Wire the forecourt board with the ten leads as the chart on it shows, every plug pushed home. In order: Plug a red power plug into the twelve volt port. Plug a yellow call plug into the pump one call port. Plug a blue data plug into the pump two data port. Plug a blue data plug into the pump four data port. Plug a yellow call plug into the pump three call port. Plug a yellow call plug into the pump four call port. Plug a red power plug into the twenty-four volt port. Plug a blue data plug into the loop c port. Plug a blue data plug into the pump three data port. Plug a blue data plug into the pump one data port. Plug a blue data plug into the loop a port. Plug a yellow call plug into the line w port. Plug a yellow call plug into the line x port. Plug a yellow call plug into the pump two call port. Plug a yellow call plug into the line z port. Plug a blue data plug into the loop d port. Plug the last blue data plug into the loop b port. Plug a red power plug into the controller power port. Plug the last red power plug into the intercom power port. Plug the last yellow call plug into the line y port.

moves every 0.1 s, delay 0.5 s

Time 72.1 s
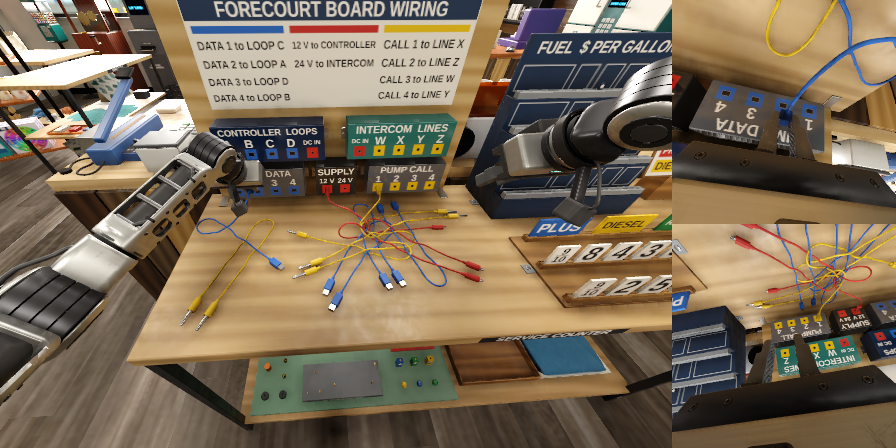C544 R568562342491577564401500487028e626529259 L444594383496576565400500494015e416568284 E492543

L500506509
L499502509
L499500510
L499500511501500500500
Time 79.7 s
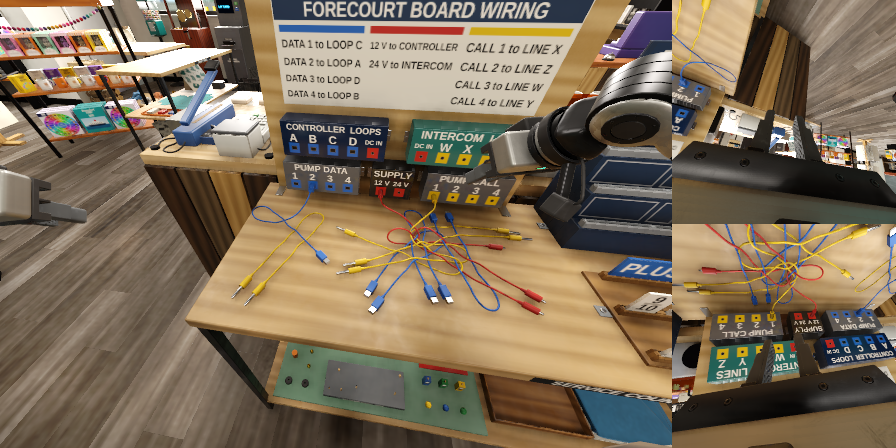C544 R564562344489577563401500484028e625529263 L401562317489577564401500483027e372552228 E490543

hold
hold
hold
hold
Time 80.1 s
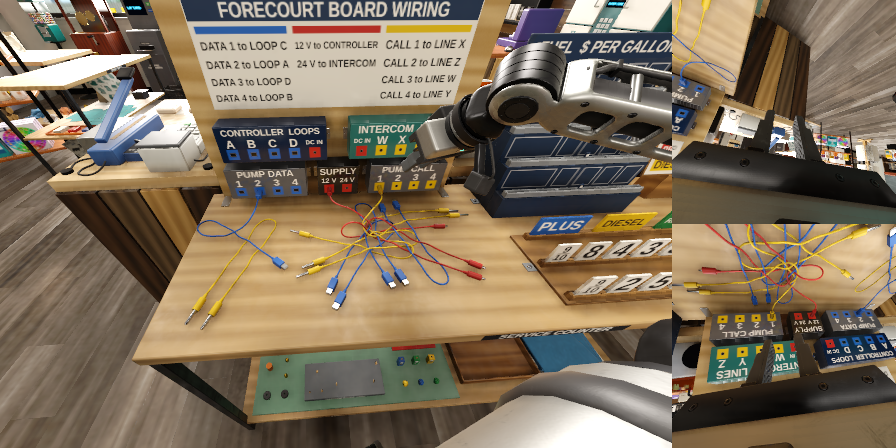C544 R536562356475577559408500462028e614529291 L384562293475576559408500461027e376552199 E477543

R499500499500499500500
R498501498500496500500
R497502496500492500500
R495504494500488500500
R492505493500484500500
R491505492500482500500
R491505491500481500500
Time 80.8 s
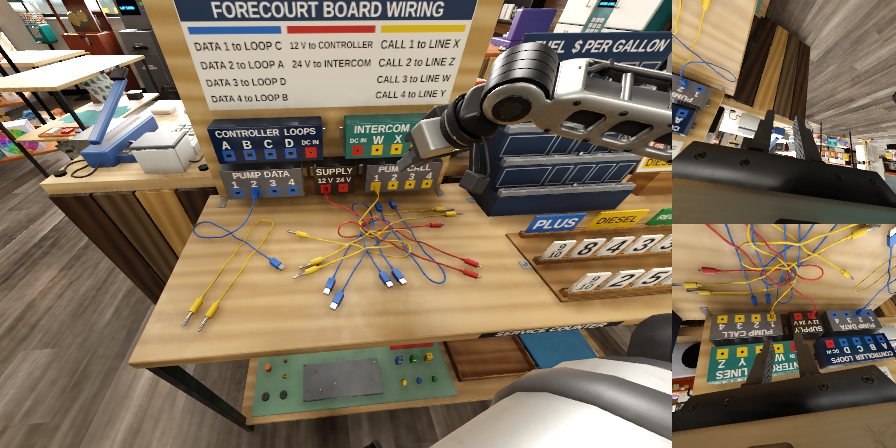C544 R535562356474577559408500461028e613529291 L383562292475577559408500461027e376552198 E477543

R491506491500481500500
R491506491500481500500
R491506491500481500500
R491505490500481500500
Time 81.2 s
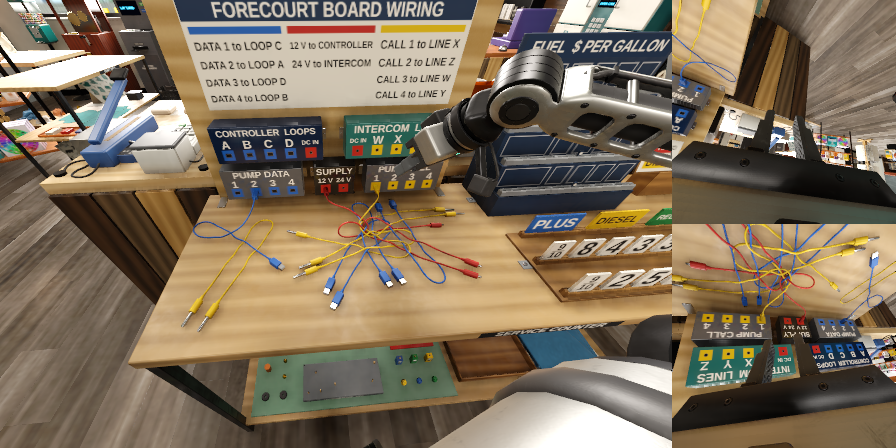C544 R533564353465577554416500445028e614531289 L383562292475576559408500461027e376552198 E477543

R491505491500481500500
R491506491500481500500
R491506491500481500500
R491505490500481500500
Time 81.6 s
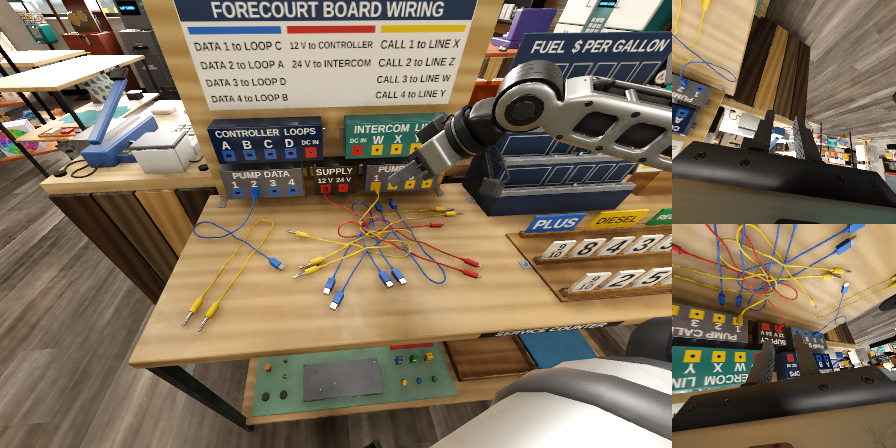C544 R529566350453577543433500426028e615532287 L383562292475576559408500461027e376552198 E477543

R491505490500481500500
R491505491500481500500
R491506491500481500500
R491506491501481500500
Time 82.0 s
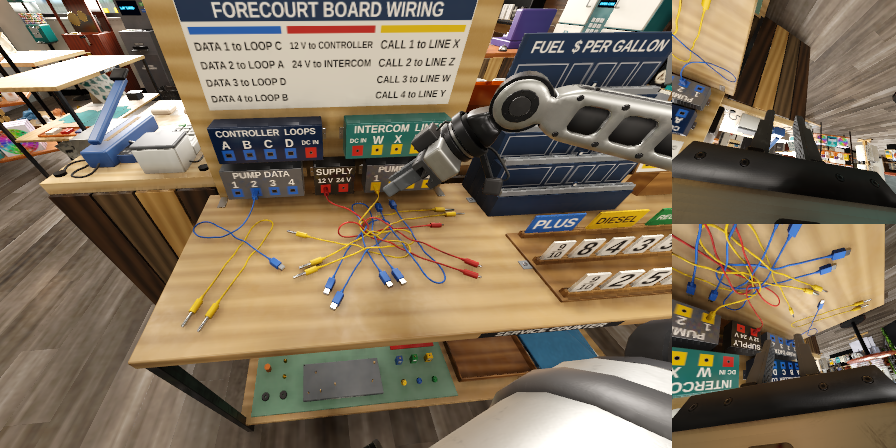C544 R525568346441577526459500409028e615532289 L383562292475576559408500461027e376552198 E477543

R492506491501481500500e490493512
R492505491500481500500e489492514
R491504490500481500500e488496515
R491506490500481500500e486497516
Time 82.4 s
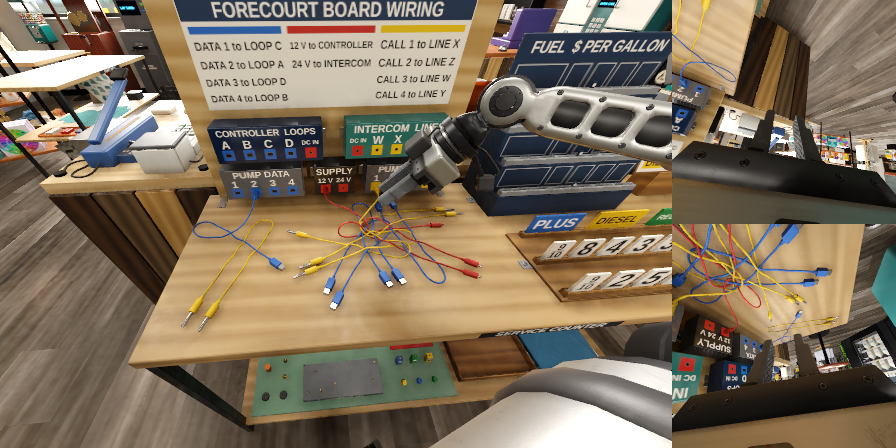C544 R521571341436577508487499401028e612531292 L383562292475576559408500461027e376552198 E477543

R492506491500481500500
R492505491500481500500
R491505491500481500500
R491506491500481500500
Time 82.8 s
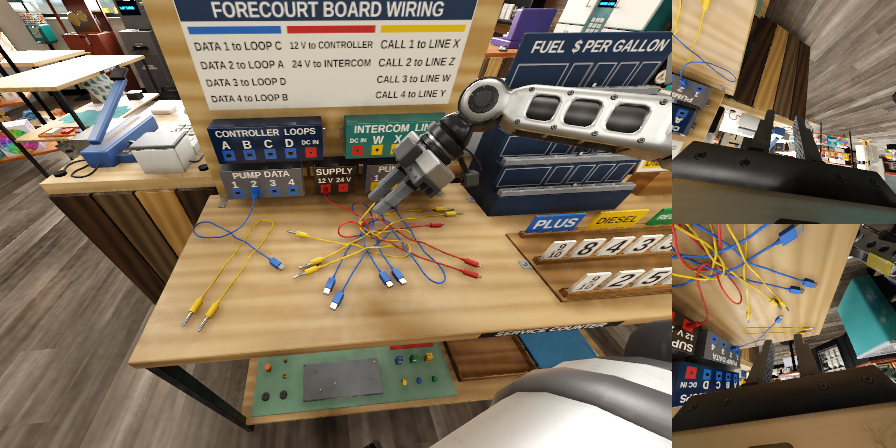C544 R517573338436576490516500401028e608528298 L383562292475576559408500461027e376552198 E477543

R492506490500481500500
R492505491500481500500
R492505491500481500500
R491506491500482500500
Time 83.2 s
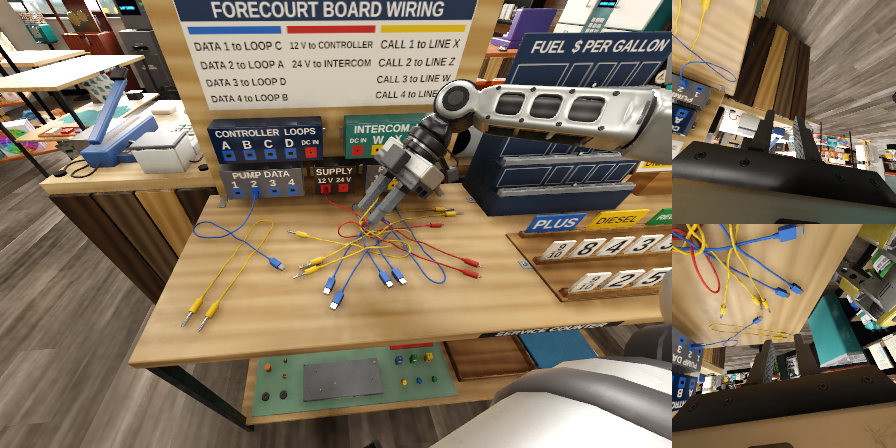C544 R513575333442576472544500410028e602527305 L383562292475577559408500461027e376552198 E477543

R492508491500483500500e479499513
R493511492500484500500
R494519494501487500500
R496528496501491500500
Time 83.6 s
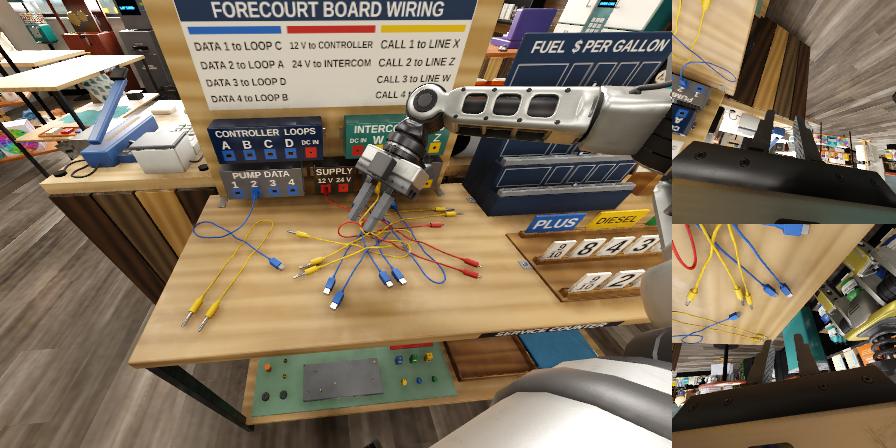C544 R509578329452576456568500426028e594527312 L383562292475576559408500461027e376552198 E477543

R498536498500495500500
R499541499500498500500e491514505
R499540498e491513504
R498535496
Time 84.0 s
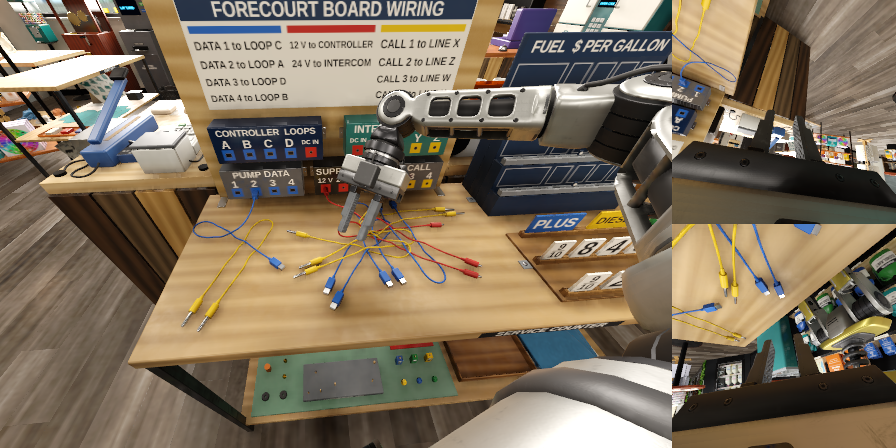C544 R506581325466576445585500447028e585527318 L383562292475576559408500461027e376552198 E477543

R498524495
R498514495
R498507497
R499503498
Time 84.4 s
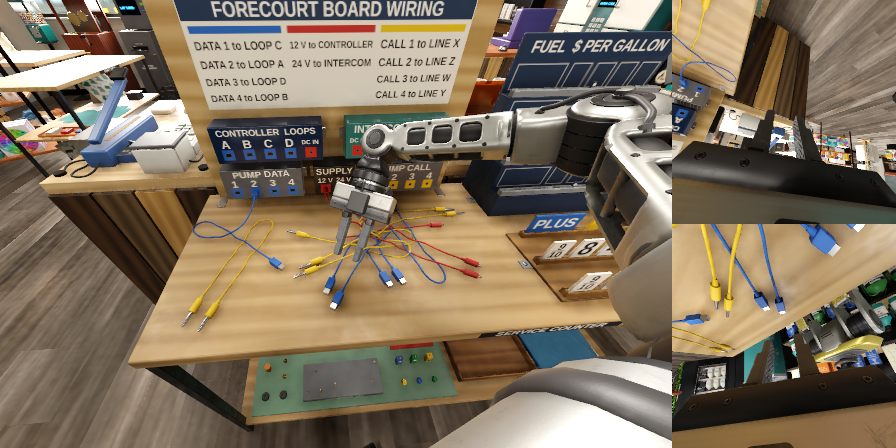C544 R505596324471576442589500455028e580533321 L383562292475577559408500461027e376552198 E477543

hold
hold
hold
hold
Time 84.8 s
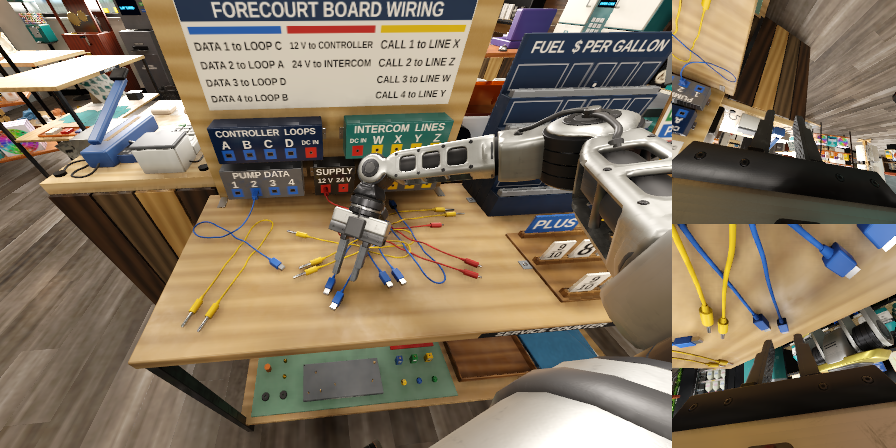C544 R504607322471576442589500455028e578538321 L383562292475577559408500461027e376552198 E477543

hold
R500500500
R499501499500500500497
R498504496
R496507493500500500497
R495511490
R494513489
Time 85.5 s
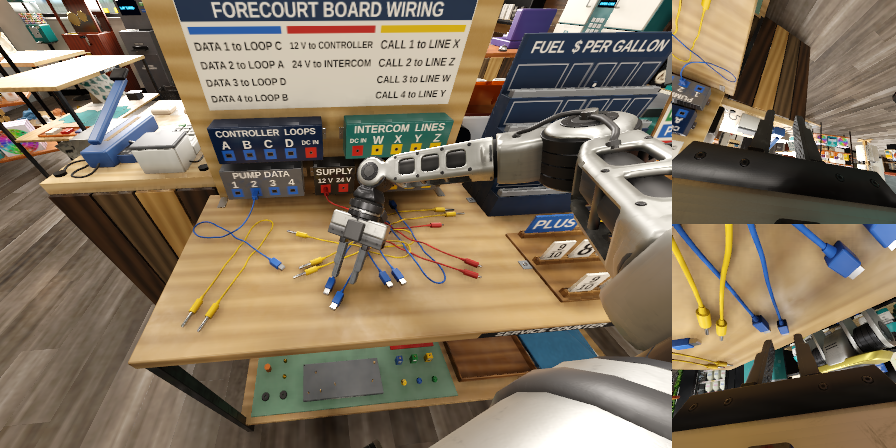C544 R504608322471577443589500455028e578538321 L383562292475577559408500461027e376552198 E477543

R496514492
R498512495
R499510498500501500500
R499508499e495500502
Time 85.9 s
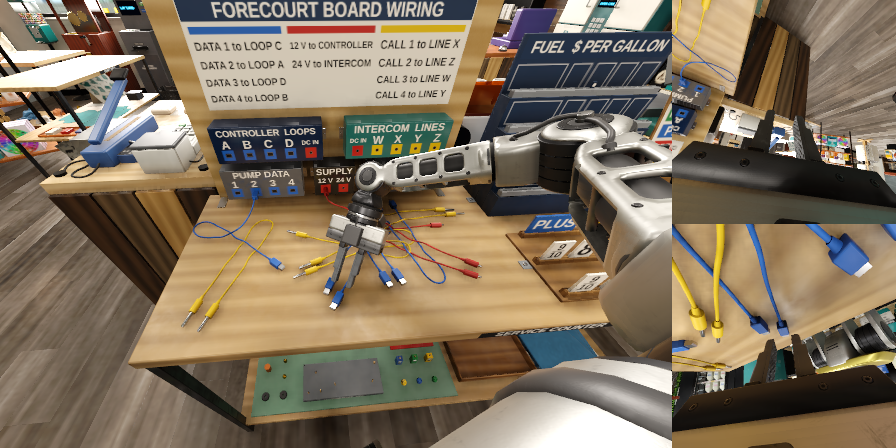C544 R503610320471577443589500455022e578539321 L383562292475576559408500461027e376552198 E477543

Re496498502
R501506501500500499478
hold
R501506501
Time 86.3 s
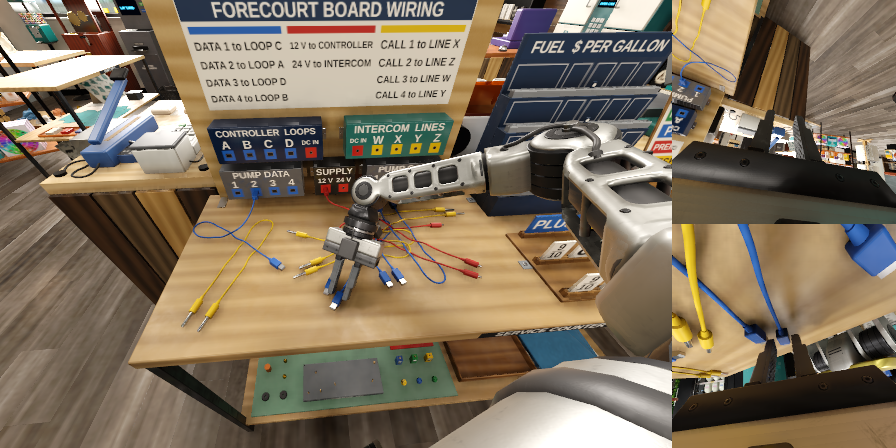C544 R501615317471577443589500455022e576542322 L383562292475577559408500461027e376552198 E477543

hold
hold
hold
hold
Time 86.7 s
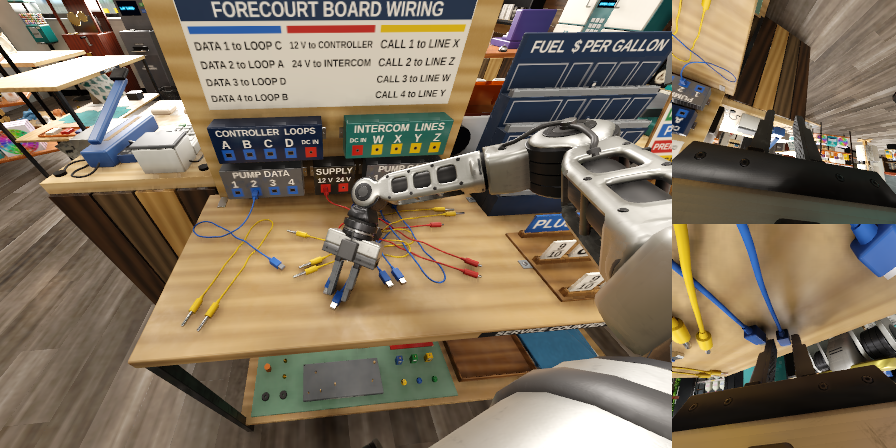C544 R500616316470576442589501455022e576541322 L383561292475576559408500461027e376552199 E477543

hold
hold
hold
R502506500500500499512
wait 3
R500499500
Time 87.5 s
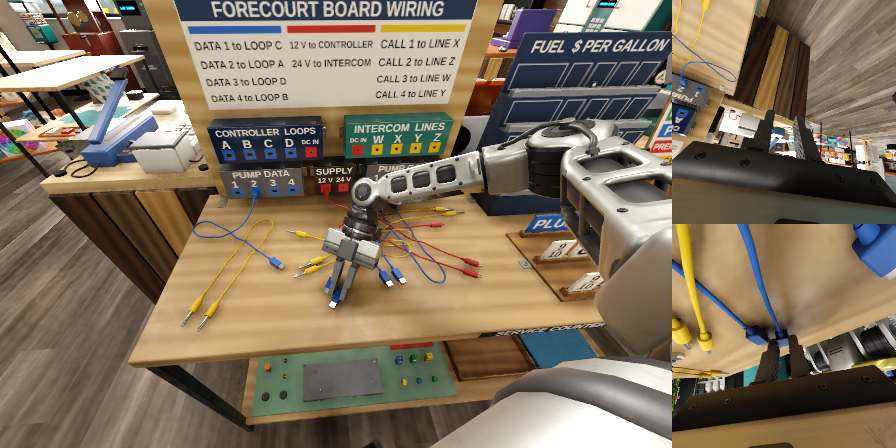C544 R500616317470576442589501454015e575541322 L383561292475576559408500461027e376552199 E477543

R500498501
R500495501
R501491501
R502487504
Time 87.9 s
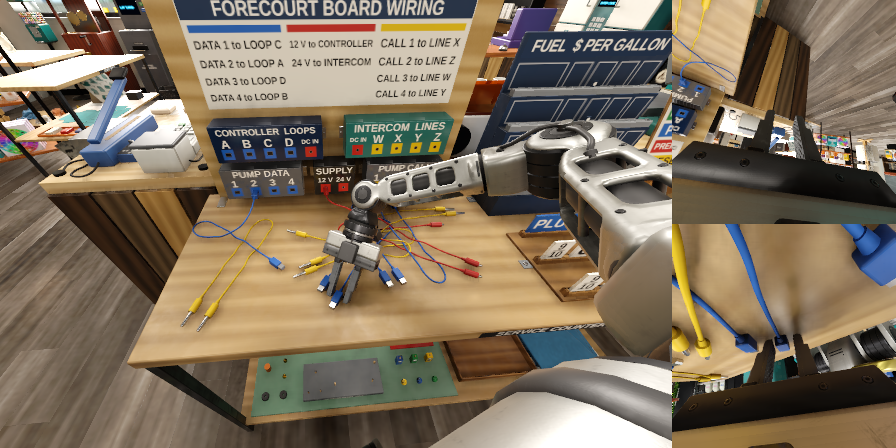C544 R501617316470576442589500454027e575542322 L383561292475576559408500461027e376552198 E477543

R504484508
R505484511
R505487511
R504492508
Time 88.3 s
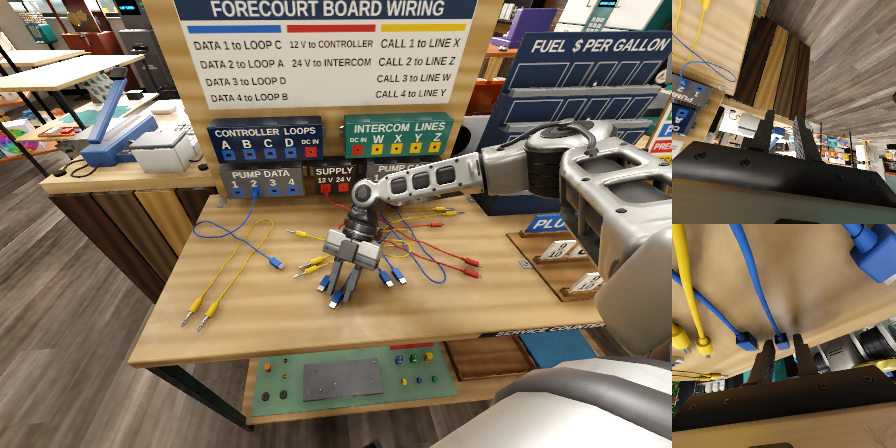C544 R501616316471576442589500454027e575541322 L383561292475576559408500461027e376552198 E477543

R503496505
hold
hold
hold
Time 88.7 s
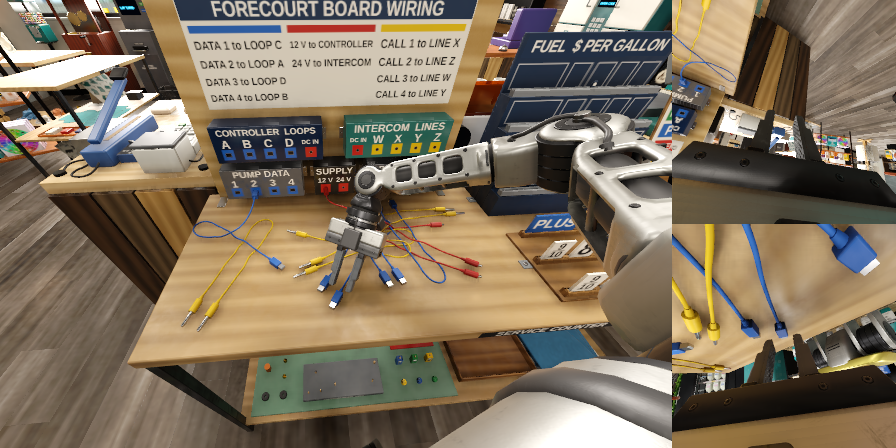C544 R502610319471576443589500454027e577539322 L383561292475576559408500461027e376552198 E477543

hold
hold
hold
R500501499
